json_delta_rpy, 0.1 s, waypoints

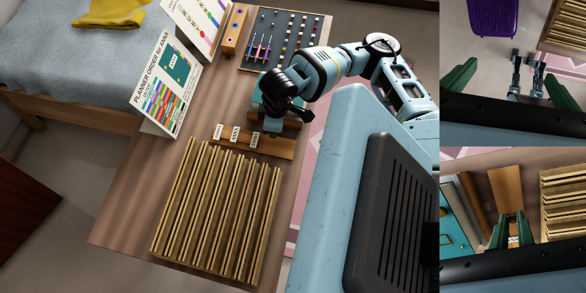R 426 -344 118, 0 1 -100, -7 100 1, 14. L 370 225 389, 0 0 -100, 0 -100 0, 110. Base. Camera 356 151 1036, 20 -40 -89, -95 -29 -9

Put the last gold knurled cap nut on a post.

{"right": {"position": {"x": 10.9, "y": -21.0, "z": 32.0}, "rotation": {"roll": 0.0, "pitch": 0.5, "yaw": 0.5}, "grip": 0.00}, "left": {"position": {"x": 0.1, "y": 0.0, "z": -0.1}}}
